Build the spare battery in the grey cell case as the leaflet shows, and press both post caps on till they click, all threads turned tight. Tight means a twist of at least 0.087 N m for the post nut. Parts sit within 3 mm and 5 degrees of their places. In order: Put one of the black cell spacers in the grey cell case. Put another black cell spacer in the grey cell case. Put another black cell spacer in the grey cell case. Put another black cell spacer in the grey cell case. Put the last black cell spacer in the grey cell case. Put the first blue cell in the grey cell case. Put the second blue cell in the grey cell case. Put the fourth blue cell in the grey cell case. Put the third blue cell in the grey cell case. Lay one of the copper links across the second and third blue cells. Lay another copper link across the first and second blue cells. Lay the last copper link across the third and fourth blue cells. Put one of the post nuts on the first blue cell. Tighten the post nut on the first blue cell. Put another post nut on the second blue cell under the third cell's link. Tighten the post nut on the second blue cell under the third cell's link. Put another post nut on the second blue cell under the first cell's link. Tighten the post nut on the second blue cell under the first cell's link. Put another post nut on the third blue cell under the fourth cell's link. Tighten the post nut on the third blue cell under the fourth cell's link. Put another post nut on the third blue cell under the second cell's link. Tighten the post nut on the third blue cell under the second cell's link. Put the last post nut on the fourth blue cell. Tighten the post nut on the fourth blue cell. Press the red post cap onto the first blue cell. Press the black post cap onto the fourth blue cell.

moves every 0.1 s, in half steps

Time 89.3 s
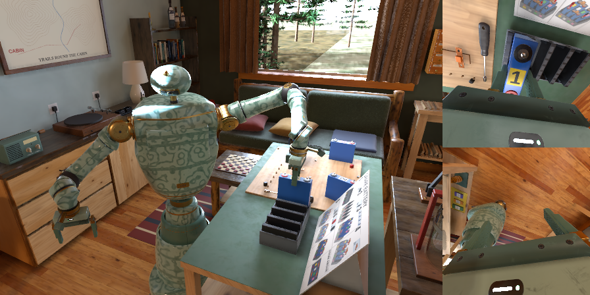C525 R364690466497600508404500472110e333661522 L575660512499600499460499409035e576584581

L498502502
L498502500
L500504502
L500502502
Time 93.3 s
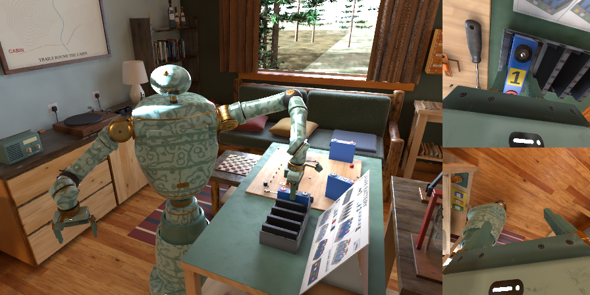C525 R364690466497600508404500472110e333661522 L574677512500600499460499409035e578589577

hold
L500506502500500502510
L500506502500500502507
hold
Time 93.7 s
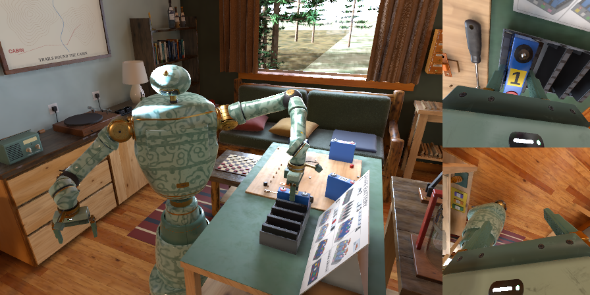C525 R364690466498600508404500472110e333661522 L574677512500600499460499409042e578590576

hold
L500494502
L500472502
L500448502
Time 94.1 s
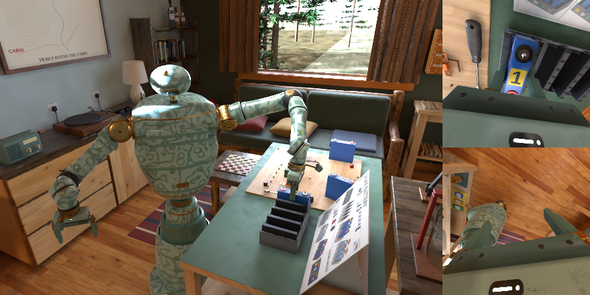C525 R364690466498600508404500472110e333661522 L574675512499600499460499409042e578589577

L501434508
L508436519500502500513
L521452541500506500500
L533472561502510500500
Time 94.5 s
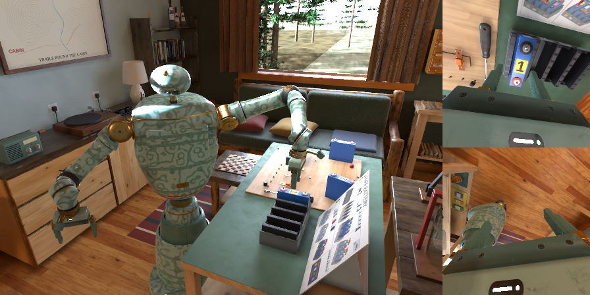C525 R364691466498600508404500472110e333661522 L576663516499600498458498409055e578588586

L534490563502510500500e513562572
L534496553502508498500
L534500547502508498500e504552551
L532500547502508498500e493504541
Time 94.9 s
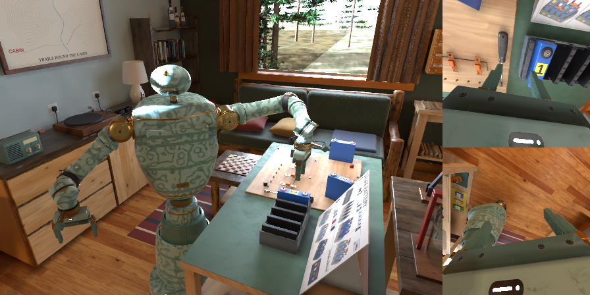C525 R364690466498600508404500472110e333661522 L583662527499600499452498412055e580600600

L544500552502508500500
L572498564502512500500
L601496561500516500500
L621496544500518498500
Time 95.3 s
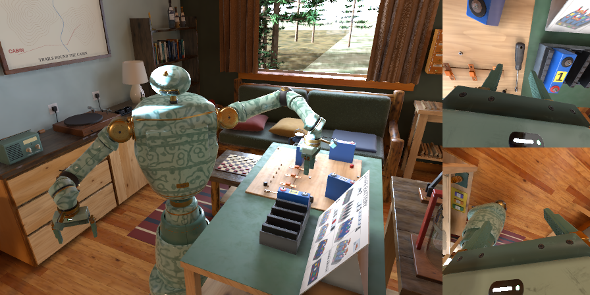C525 R364690466498600508404500472110e333661522 L597661538498600499444498417055e576594607

L623496518500518498500
L614496494500518498500
L607498486500514498500e525652429
L593510482500510498500e514648405
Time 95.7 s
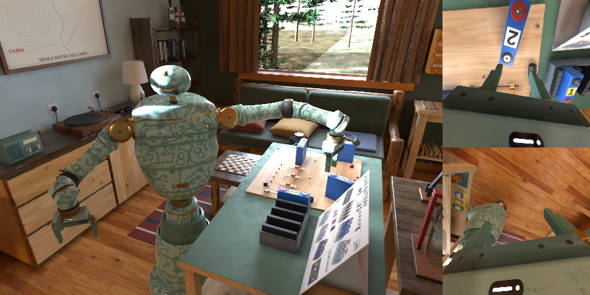C525 R364690466498600508404500472110e333661522 L621660539498600499434498425055e581613599

L576518475500510498500e502598393
L549526478502508496500
L524534485
L511526493
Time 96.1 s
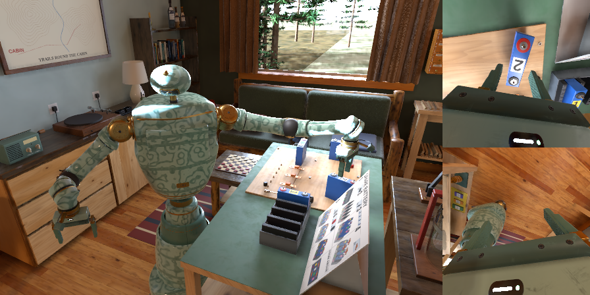C525 R364690466498600508404500472110e333660522 L632666535498600499430498429055e581627583

L504512499
hold
hold
hold
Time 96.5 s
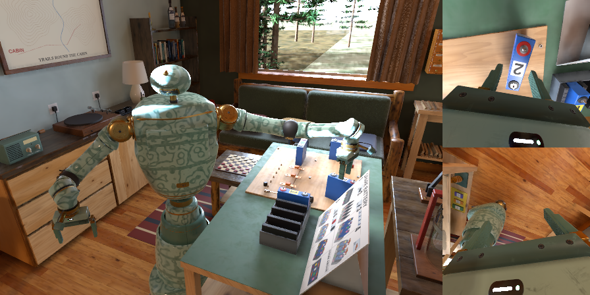C525 R364690466498600508404500472110e333660522 L633667535499600500430499429055e581628582

hold
hold
L496512498500502500500
L495526493
L497532496
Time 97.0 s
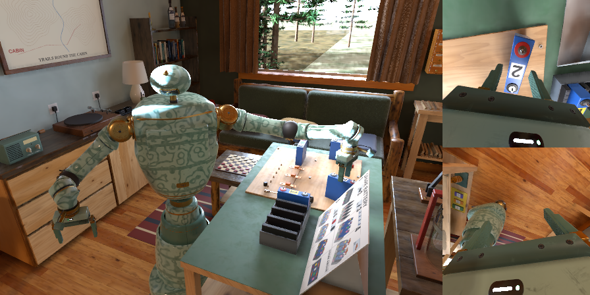C525 R364690466498600508404500472110e333660522 L632671534499600500429499429055e580629582

L498528498
L500522500
L500516502
L500510502
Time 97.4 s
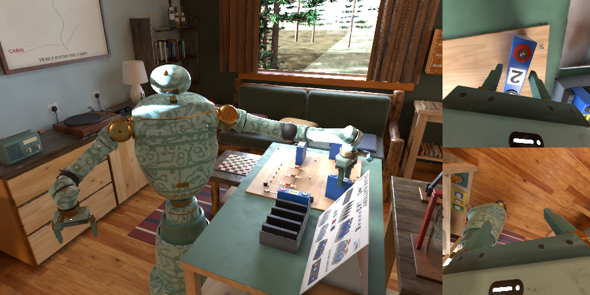C525 R364690466498600508404500472110e333660522 L632676534499600500429499429055e580631583

hold
hold
L500498500500500500460
L500498500500500500460
L500500500500500500460
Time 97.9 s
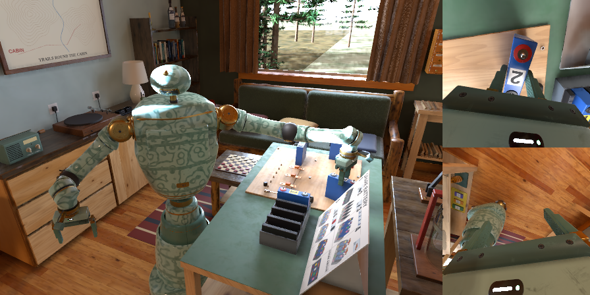C525 R364690466498600508404500472110e333660522 L632676534499600500429499429035e580632583

L498500500500500500490
L498500500500500500490
L500500500500500500490
hold
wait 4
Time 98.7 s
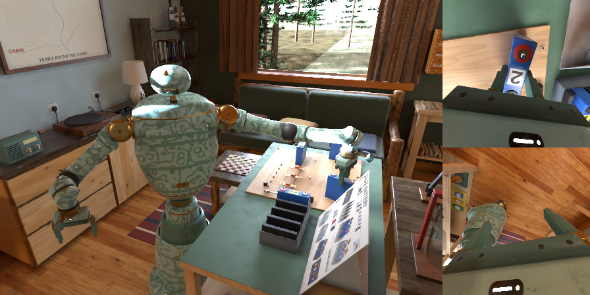C525 R364690466498600508404500472110e333660522 L632676534499600500429499429035e580632583

L496472499
L492446497500498500500
L475418489498494498500
L454400478498492498500
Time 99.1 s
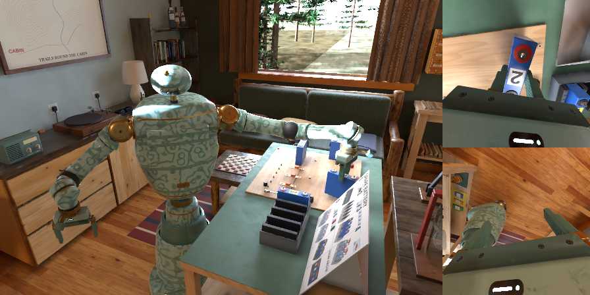C525 R365690466497600508404500472110e333660522 L630668533499600500431500428035e581628583

L436398466498488498500
L425398456498486500500
L417404453498484500500e504448499
L413408453496484499500e505442493
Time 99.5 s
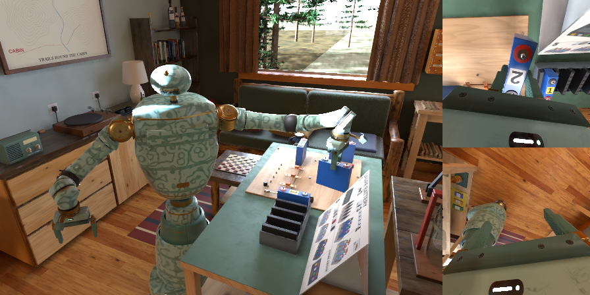C525 R364690466497600508404500472110e333660522 L615649524499600501438500421035e582619583

L404426449496484499500e501452490
L395448442498484500500e498460482
L389470437498484500500e498470471
L387484437498484500500e497480463
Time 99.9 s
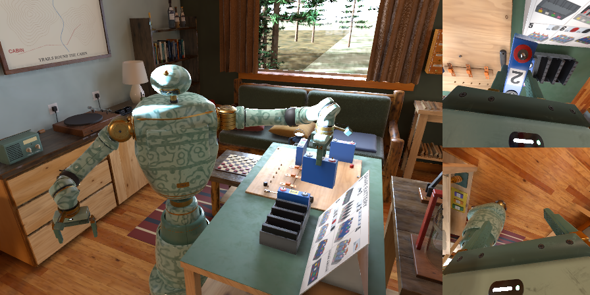C525 R364690466497600508404500472110e333660522 L595639512500600500448500414035e582611579

L387490439500484500500
L393490442500486502500
L411496452498488502500
L438510468500492500500
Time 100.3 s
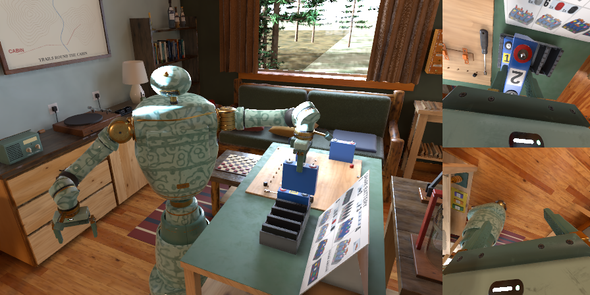C525 R364690466497600508404500472110e332661521 L573639500500600500458500409035e580609569

L464530483500496500500
L483546492500498500500
L494550499
L498540502
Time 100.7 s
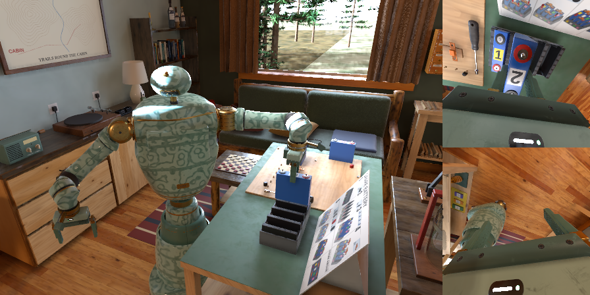C525 R364690466497600508404500472110e333661521 L568649497500600500460500409035e580614567

L500518502
L500500502
hold
hold
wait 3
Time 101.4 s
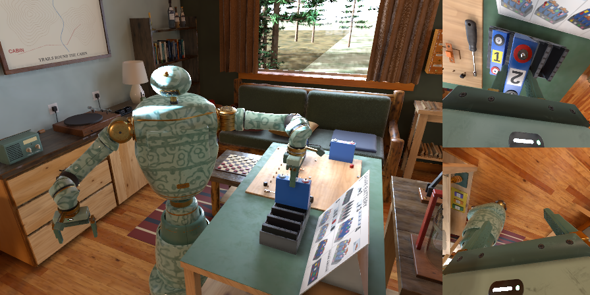C525 R364690466497600508404500472110e333661521 L569653498500600500460500409035e580615568

hold
hold
L498492504
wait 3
L496492501
L494492499
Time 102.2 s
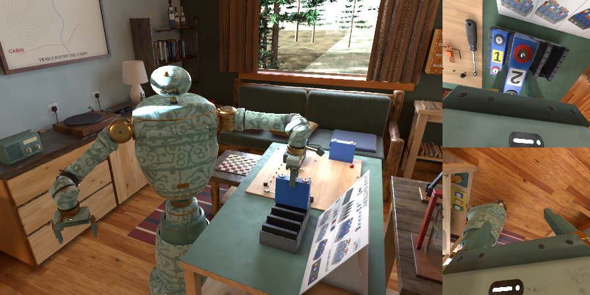C525 R364690466497600508404500472110e333661521 L568653498500600500460500409035e580615568

L490492499500502502500
L490492499
L492494501
L496498501
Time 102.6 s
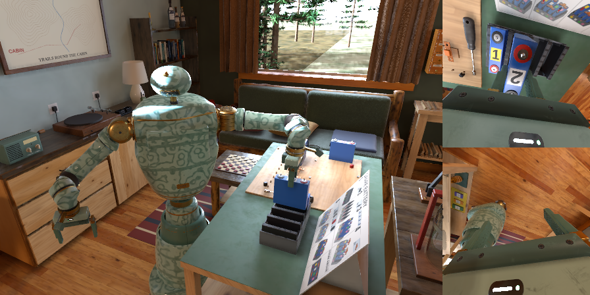C525 R364690466497600508404500472110e333661521 L567653497499600500459500409035e580615567

L498502502
L500504502
L500504502
L498502502
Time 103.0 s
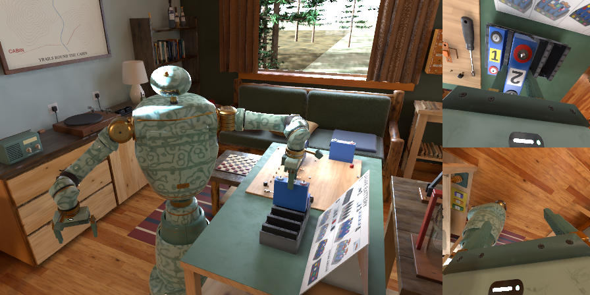C525 R364690466497600508404500472110e333661521 L567655497499600500459500409035e580616567

L498502502
L498502502
L499504504
L499502504
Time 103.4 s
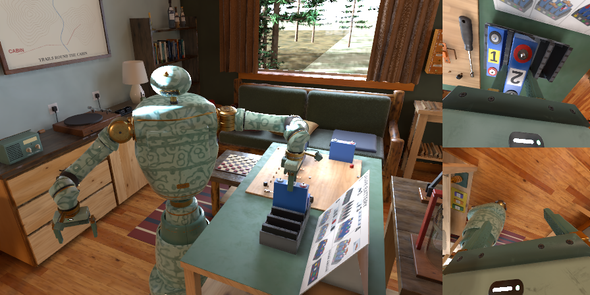C525 R364690466497600508404500472110e333661521 L567658497499600500459500409035e580617568

L500502502
L498502500
L498504502
L498502502
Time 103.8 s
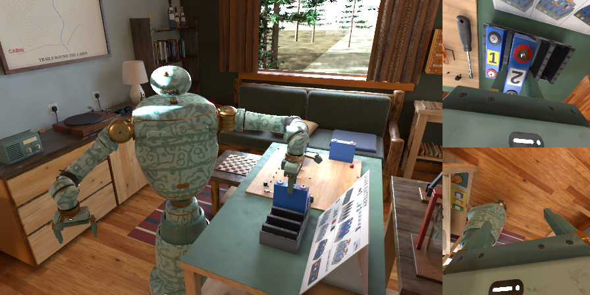C525 R364690466497600508404500472110e333661521 L567660497499600500459500409035e580618568

L498502502
L498502502
L498504502
L500504502
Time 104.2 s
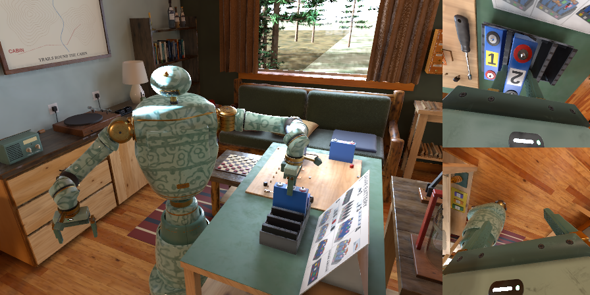C525 R364690466497600508404500472110e333661521 L567663497499600500459500409035e580619568

L500504502
L500502502
L498502502
L498502502
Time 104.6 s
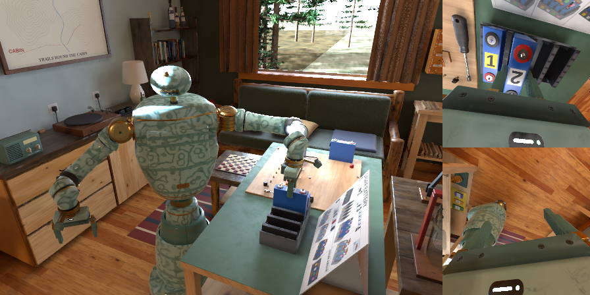C525 R364690466497600508404500472110e333661521 L567665497499600500459500409035e580620568

L498502502
L498502502
L498504502
L498504502
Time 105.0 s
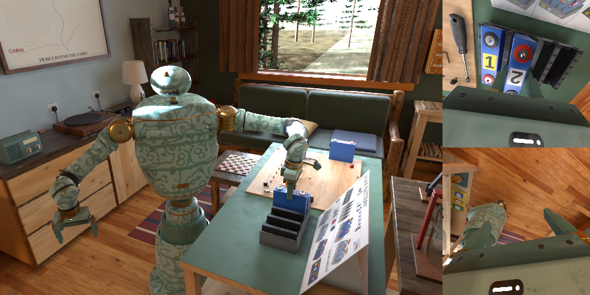C525 R364690466497600508404500472110e333661521 L567667497499600500459500409035e580621569

L500502502
L500502502
L498502502
L498504502
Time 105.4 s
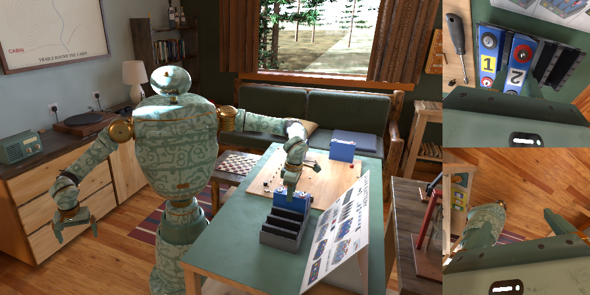C525 R364690466497600508404500472110e333661521 L567670497499600500459500409035e580622569

L498504502
L500502502
L500502502
L498502502
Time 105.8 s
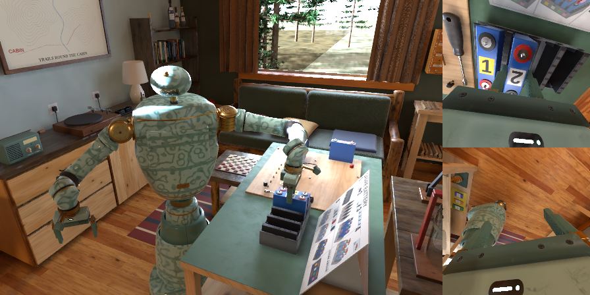C525 R364690466497600508404500472110e333661521 L567672497499600500459500409035e580623569

L498502502
L498502502
L500504502
L500502502
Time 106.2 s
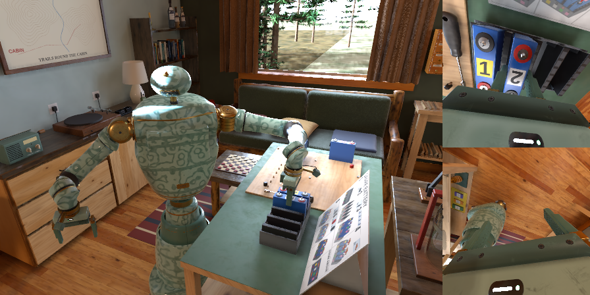C525 R364690466497600508404500472110e333661521 L567675497499600500459500409035e580624569

L500500502
L498500502
L498498502
L498498502
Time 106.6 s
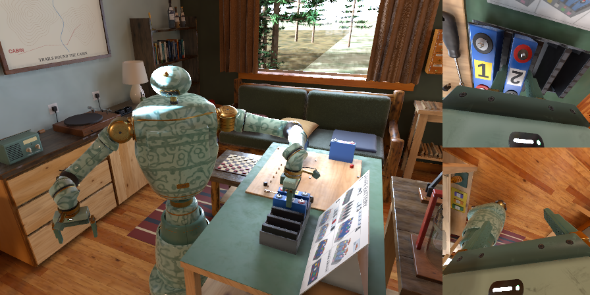C525 R364690466497600508404500472110e333661521 L567676497499600500459500409035e580625569

hold
hold
L500492502
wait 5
L498496502
L498498502
hold
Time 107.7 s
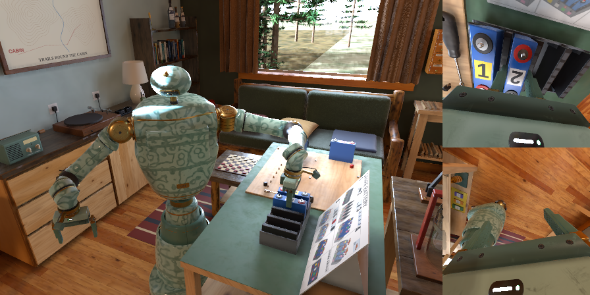C525 R364690466497600508404500472110e333661521 L567676497499600500459500409035e580625569

L498506502500500500510
L498506502500500500507
L500504502
hold
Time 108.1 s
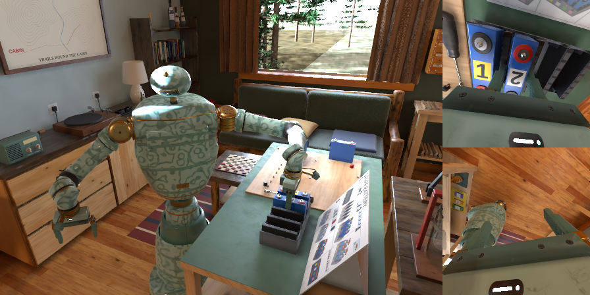C525 R364690466498600508404500472110e333661521 L567677497499600500459500409042e580625569

L500494500
L500474502
L500452502
L503438506
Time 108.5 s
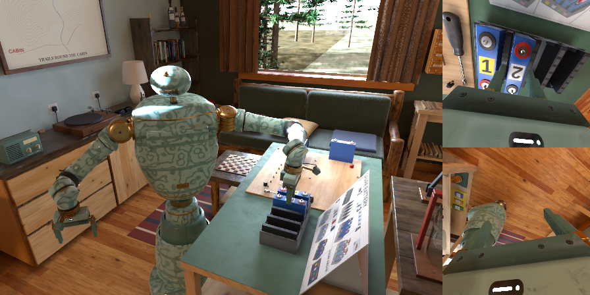C525 R364690466498600508404500472110e333661521 L567670498499600500459500409042e580623569

L509436511500500500513
L523454525
L539474543
L558488566500502500500
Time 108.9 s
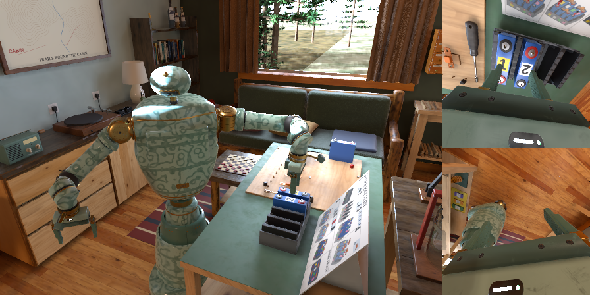C525 R364690466498600508404500472110e333661521 L573662504499600500459499409055e581619574

L570494582
L579498589
L581500591
L583500593
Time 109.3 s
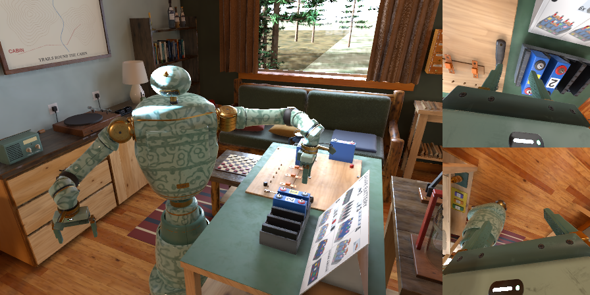C525 R364690466498600508404500472110e333661521 L589662523499600500458499409055e582615593

L583500593502502498500
L583500591
L581502591
L581502591
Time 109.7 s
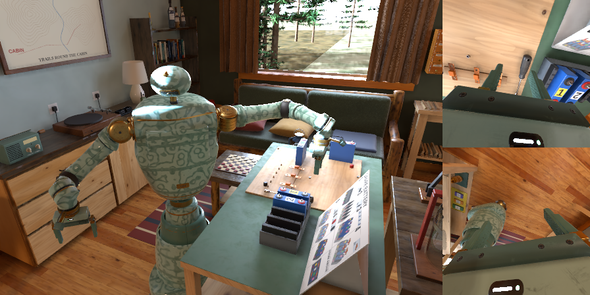C525 R364690466498600508404500472110e333661521 L607662542499600500457500410055e579610608

L583502593
L583500591498502500500e485496538
L581502591
L581502591
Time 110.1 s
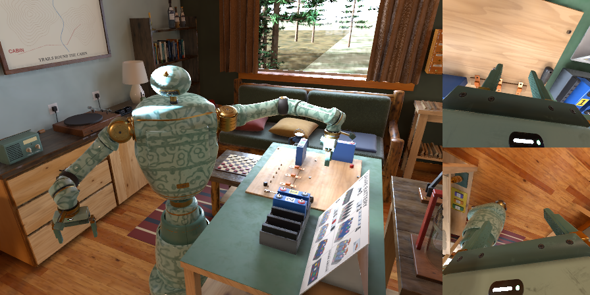C525 R364690466498600508404500472110e333661521 L624663562499600499456499410055e576608615

L581502589
L580500587
L574502580501502496500
L557502562
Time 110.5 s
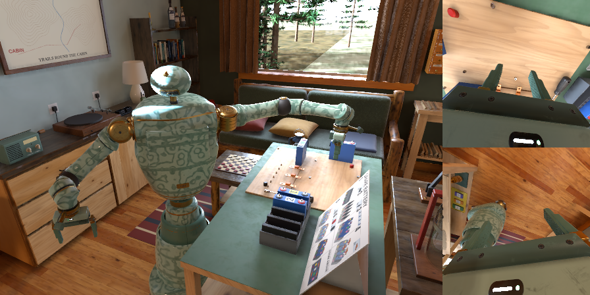C525 R364690466498600508404500472110e333661521 L640663579500600499455499410055e576609615

L539500541
L520500521
hold
hold
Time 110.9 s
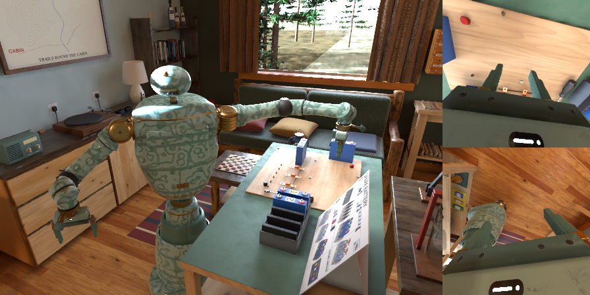C525 R364690466498600508404500472110e333661521 L644664583500600500455500411055e577610613

hold
hold
hold
L502498498
hold
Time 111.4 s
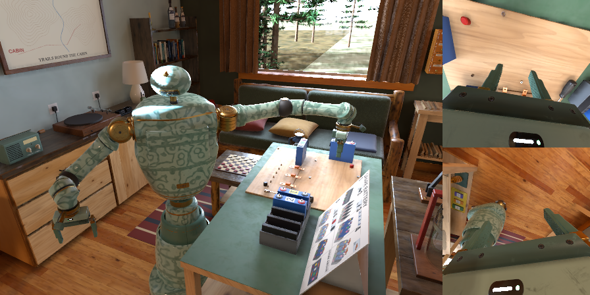C525 R364690466498600508404500472110e333661521 L644663583500600500455500411055e577610613

hold
L500500500
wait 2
B499501500
B494505500
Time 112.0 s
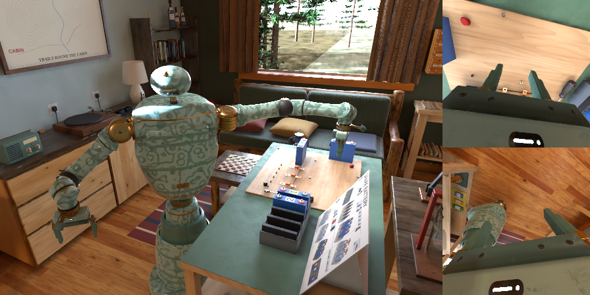C525 R364691466498600508404500472110e333661522 L644664583501600500455500411055e577610612

B488510500
B482515500
B477519500
B472524500
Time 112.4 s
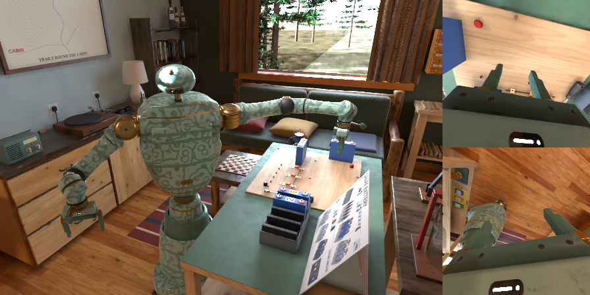C525 R368691476498600508404500472110e336661530 L649664593501600500455500411055e581610621

B468527500
B465529500
B463531499
B462532499
